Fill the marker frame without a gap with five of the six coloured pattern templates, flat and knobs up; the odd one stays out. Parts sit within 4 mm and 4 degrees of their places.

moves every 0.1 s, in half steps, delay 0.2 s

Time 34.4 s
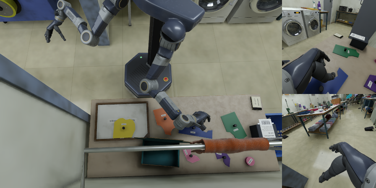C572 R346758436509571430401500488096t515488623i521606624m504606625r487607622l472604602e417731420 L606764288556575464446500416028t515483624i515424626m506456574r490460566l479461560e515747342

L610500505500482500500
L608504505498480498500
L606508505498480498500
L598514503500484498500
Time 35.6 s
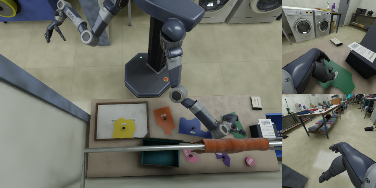C572 R346758436509571430401500488096t515488623i521606624m504606625r487607622l472604602e417731420 L650772289564574480469501405028t515483624i515424626m506456574r490460566l479461560e553732327

hold
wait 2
L498496502
L498496504
hold
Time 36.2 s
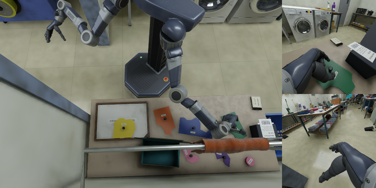C572 R346758436508571430401500488096t515488623i521606624m504606625r487607622l472604602e417731420 L650772289564574479469500405028t515483624i515424626m506456574r490460566l479461560e553733327

L498498502
hold
hold
L502508500t500495500i500506500
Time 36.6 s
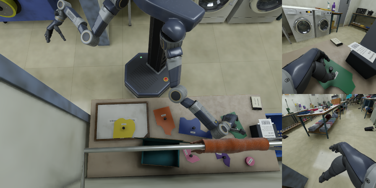C572 R346758436508571430401500488096t515488623i521606624m504606625r487607622l472604602e417731420 L649772289564574479469500405028t515483624i515424626m506456574r490460566l479461560e552733327

L504520498
L504524500i500506500
L502522502t500496500i500506500
L500516502t500496500i500506500
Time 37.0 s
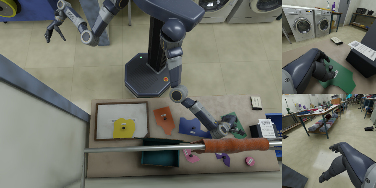C572 R346758436508571430401500488096t515488623i521606624m504606625r487607622l472604602e417731420 L650775289564574479469500405022t515479624i515428626m506456574r490460566l479461560e554733328

L500508502t500496500i500506500
Lt500496500i500506500
Lt500496500i500506500
Lt500496500i500507500
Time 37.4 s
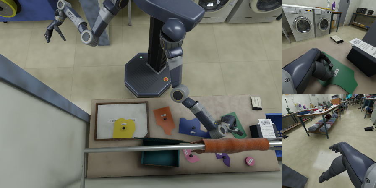C572 R346758436508571430401500488096t515488623i521606624m504606625r487607622l472604602e417731420 L650778288564574479469500405014t515475624i516435626m506456574r490460566l479461560e555733328

Lt500496500i501507500
Lt500496500i500502499
Lt500499500i500502499
Lt500496499i501507498m500500499l500499499
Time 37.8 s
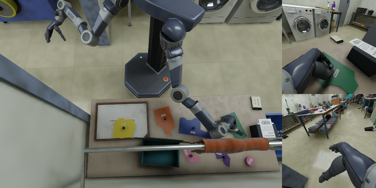C572 R346758436508571430401500488096t515488623i521606624m504606625r487607622l472604602e417731420 L650778289564574479469500405007t515471625i516442626m506456574r490460566l479461560e555733328

Lt501493498i502510497m500500497r500500497l501500497
L500496502
L500482504500502500500t500492498i501508498m500500497r500500497l501500497
L500462506500506500500m500500497r500500497l500500497e472500493
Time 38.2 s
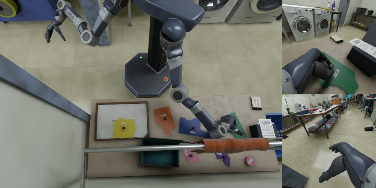C572 R346758436508571430401500488096t515488623i521606624m504606625r487607622l472604602e417731420 L650778288564574479469500405006t515470624i516444626m506456572r490460564l479461558e555733328

L497444518500514500500t501492498m500500497e448510496
L496434534500522500500m500500497r500500497l500499498
L495448554500530500500
L493466572500534500500m500500497r499499498l500499499
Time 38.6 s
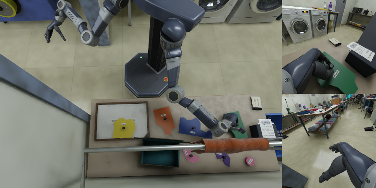C572 R346758435508571430401500488096t515488623i521606624m504606625r487607622l472604602e417731420 L650769291562574474462500408005t514470624i516444626m506456569r491460561l479461555e549734328

L492480582500534498500
L490490585500536498500m500500497l500499499
L480494581500536500500r500499499
L466496576500536500500e458542550
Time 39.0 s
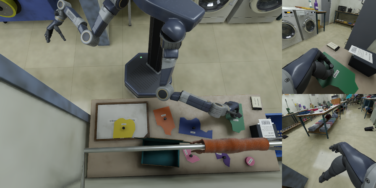C572 R346758436508571430401500488096t515488623i521606624m504606625r487607622l472604602e417731420 L647763305553574459439500421005t515470624i516444626m506456566r490459559l479460553e535744334

L451496560500538498500
L438496545500538498500
L427498529500538500500
L423498518500538502500
